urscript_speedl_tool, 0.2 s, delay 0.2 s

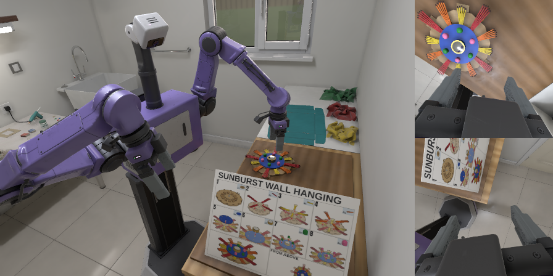R -138 386 458, 31 95 -1, -2 0 -100, 94. L 248 595 894, 0 100 0, 6 0 -100, 80. Base. Camera 791, -5 52 85, 100 9 0

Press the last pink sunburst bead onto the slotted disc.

speedl(in_tool([0.000, 0.000, 0.000, 0.00, 0.00, 0.00]), a=5) # right
rq_move(0) # right
speedl(in_tool([0.000, 0.000, 0.000, 0.00, 0.00, 0.00]), a=5) # left
rq_move(38) # left
set_base([0.000, 0.000, 0.00])
